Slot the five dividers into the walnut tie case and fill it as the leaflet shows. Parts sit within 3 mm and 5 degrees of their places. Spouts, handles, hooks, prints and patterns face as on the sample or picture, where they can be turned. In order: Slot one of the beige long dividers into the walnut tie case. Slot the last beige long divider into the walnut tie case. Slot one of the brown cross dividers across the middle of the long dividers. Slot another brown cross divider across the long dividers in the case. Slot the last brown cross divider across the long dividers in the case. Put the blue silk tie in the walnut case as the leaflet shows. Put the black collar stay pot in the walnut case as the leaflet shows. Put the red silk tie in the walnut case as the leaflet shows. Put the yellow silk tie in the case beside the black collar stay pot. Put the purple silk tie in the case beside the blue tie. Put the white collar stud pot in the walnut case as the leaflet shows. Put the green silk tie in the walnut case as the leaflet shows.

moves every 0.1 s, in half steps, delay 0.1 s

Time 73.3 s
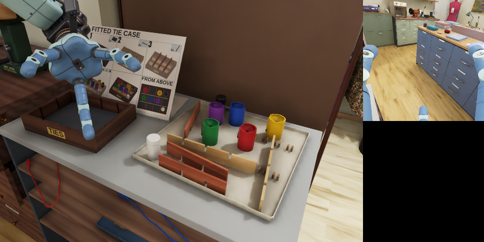C532 R466542340540514410414540468142t500418647i571541647m429541647e400478345

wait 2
R500502500e502496504
Re505492506
Re508486510
Re511484512
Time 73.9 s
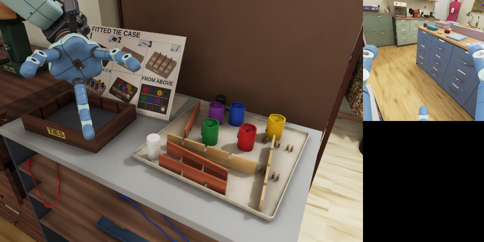C532 R466542340540514410414541468142t500418647i571541647m429541647e400477345

R500502500e511480515
Re515478517
Re515474520
R500502500e518474523
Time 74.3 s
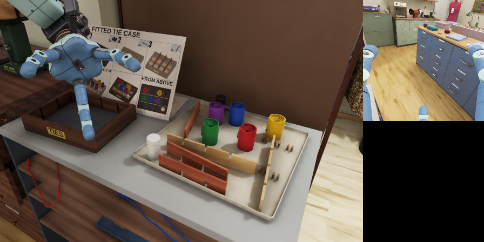C532 R466542340541514410414541468142t500418647i571541647m429541647e403473349

Re518474523
R498502499e518474523
Re520474524
Re522474525
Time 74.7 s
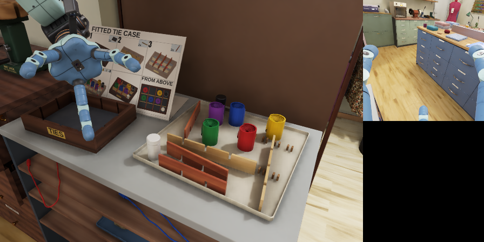C532 R466542340541513410415541468142t500418647i571541647m429541647e407467354

Re520476524
R500500500e516480519
Re513484514
R500498500e509488511
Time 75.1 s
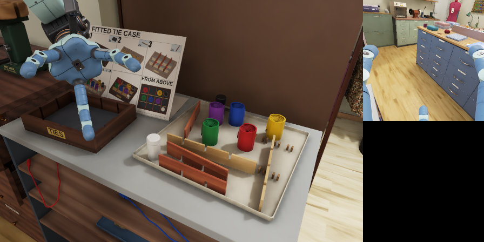C532 R466542340541513410415541467142t500418647i571541647m429541647e411462359

Re505492506
hold
hold
hold
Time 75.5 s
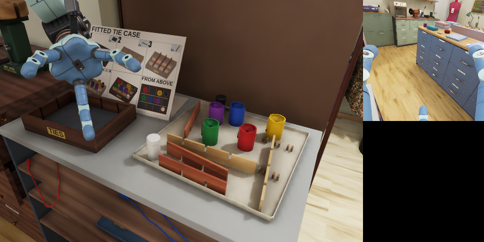C532 R466543340541513410414540468142t500418647i571541647m429541647e412461361

hold
hold
R500496500t500508500i493496500m507496500
R500494500t500512500i490494500m510494500
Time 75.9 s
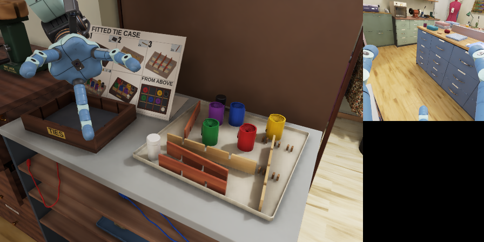C532 R466542340541514410414540468142t500418647i571541647m429541647e412461360

Rt500511500i490494500m510494500
R500498500t500509499i491495499m509495499
Rt500506500i491495500m509495500
Rt500505500i490495500m510495500
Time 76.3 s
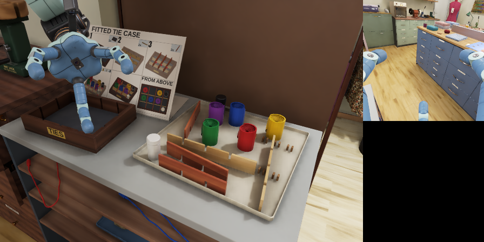C532 R466542340541514410414541468119t500432647i558533647m442533647e412460360

Rt500505500i490494500m510494500
R499502502504500501500t500507500i490494500m510494500
R498512503513502502500t500508500i490494500m510494500
R494526508526506501500t500508500i490494500m510494500
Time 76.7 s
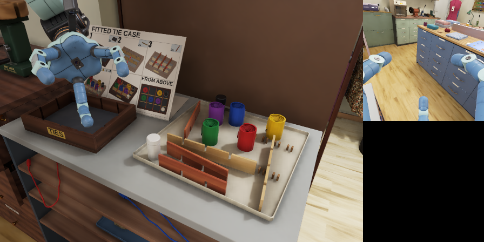C532 R466542340540516410414541469096t500439647i546527647m454527647e411460360

R490542518543508501500t500508500i490494500m510494500
R487552533558510501500t500508500i490494500m510494500
R484556555572512498500t500509500i489494500m511494500
R485552582584516498500t500510500i489494500m511494500
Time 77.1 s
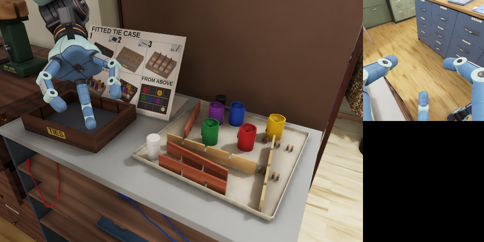C532 R463553346535547419413548490072t500449647i535520647m465520647e409456356

R486542607594520494500t500512500i489494500m511494500
R486522629600526489500t500512500i490494500m510494500
R482502638604538490500t500512500i495497500m505497500
R473486630602556493500t500513500i495497500m505497500
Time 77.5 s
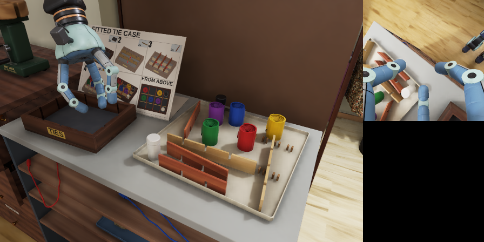C532 R460562372529589463418543539045t500463647i523513647m477513647e402448347

R470474610597570497500t500512500
R477464589587574502500t500506498i489494496m511494496
R489458568574568505500t500503500i499500500m501499500
R499458550560556505500t500502500
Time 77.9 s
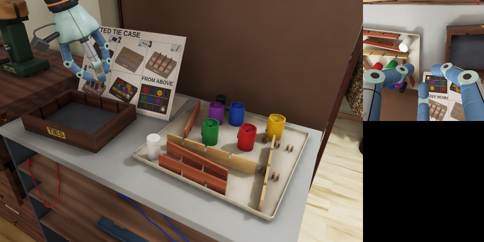C532 R454556396526595515454498589027t500475646i517510646m483510646e395442337

R504466532544542504500
R505478518527526504500
R502490508513512502500i501500500m499501500
hold
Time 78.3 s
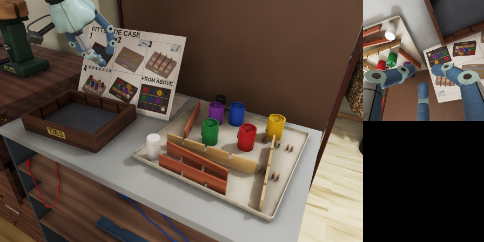C532 R455550403530589534480471594029t500477647i519512647m481511647e391440332

R500500500
hold
hold
B500499500
B501496501
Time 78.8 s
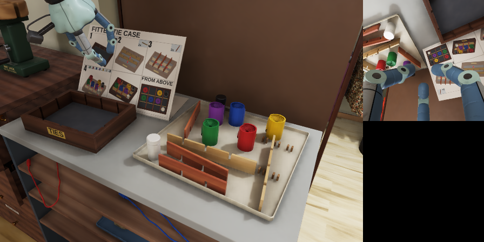C532 R455550403530589534481470594030t500477647i520511647m480511647e391440331

B503492502
B504487502
B505483503
B506480504
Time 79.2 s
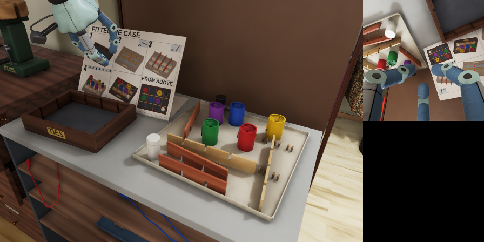C532 R457550403530589534480471593030t500477647i520511647m480511647e394440331

B507478505
B508475505
B509472505
B510469506
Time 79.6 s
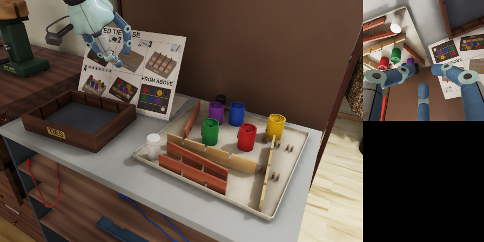C532 R466550401530589535479471593030t500477647i520511647m480511647e403440328

B511466507
B511465507
B511464507
B511463507
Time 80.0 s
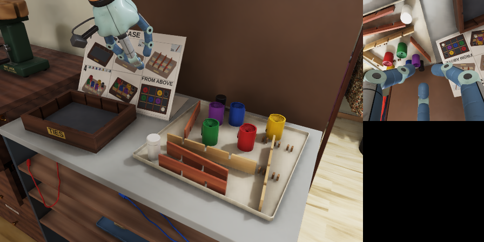C532 R479550398529589535477471593030t500477647i520511647m480511647e418440324

B512463507
B512463508
B512463508
B512463507
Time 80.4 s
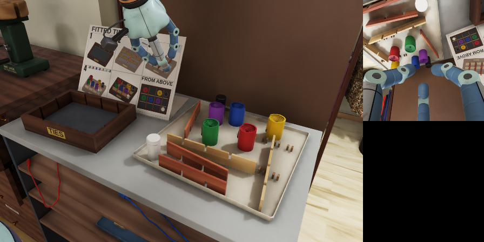C532 R494550395528589536475471592030t500477647i520511647m480511647e434440320

B511464507
B510466507
B510467506
B510470506
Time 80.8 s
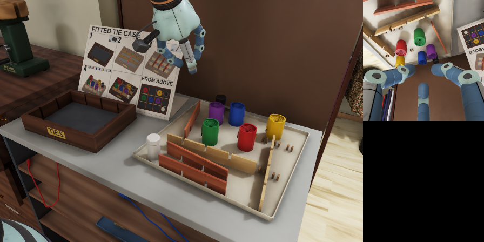C532 R508550393527589537473471592030t500477647i520511647m480511647e450440316

B509472506
B508475505
B507478504
B506482504
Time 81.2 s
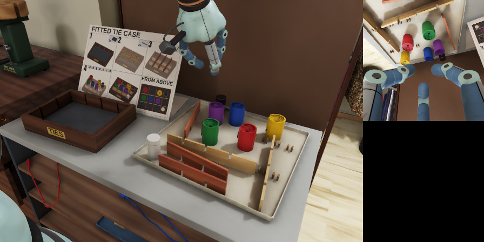C532 R519550391526589537471470591030t500477647i520511647m480511647e462439313

B504486503
B503489502
B502492501
hold
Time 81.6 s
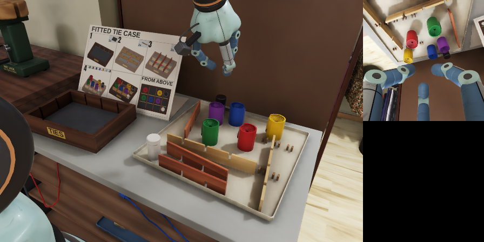C532 R525550390526589537470470591030t500477647i520511647m480511647e469440312

hold
hold
R497516501498508506500
R500536500496516512500
